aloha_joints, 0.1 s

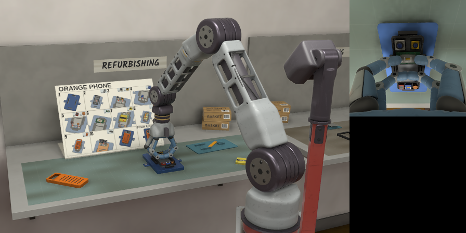R joints 44 31 105 0 43 105, 706 -379 20, 1 -1 -100, -86 -52 0, 23, tips 18 -19 131, 18 21 131, -18 6 129, -18 -6 129. Torso joints 293. Base. Camera 437 1169 661, 14 -95 -29, -99 -14 1
[0.769, 0.544, 1.836, 0.002, 0.750, 1.827, 0.19, 0.018, -0.019, 0.131, 0.018, 0.021, 0.131, -0.018, 0.006, 0.129, -0.018, -0.006, 0.129, 0.293, 0.000, 0.000, 0.000]

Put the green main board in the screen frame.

[0.769, 0.545, 1.837, 0.003, 0.749, 1.827, 0.07, 0.018, -0.017, 0.130, 0.018, 0.017, 0.130, -0.018, 0.003, 0.128, -0.018, -0.003, 0.128, 0.293, 0.000, 0.000, 0.000]
